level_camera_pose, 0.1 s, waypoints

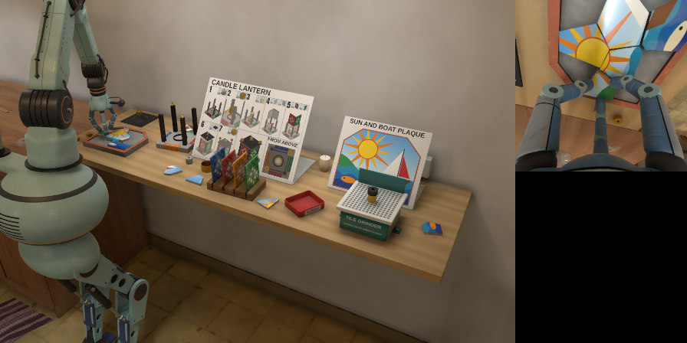R -625 805 1729, 0 100 0, -65 0 -76, 31, tips 0 -21 146, 22 11 146, -22 12 146. Base. Camera 848, -1 51 86, 100 2 0
R344701682500600500435500424031t500500500i500500500m500500500 B500500500

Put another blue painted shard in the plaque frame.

R344702682500600500435500424016t500504499i491497497m509496497 B500499500
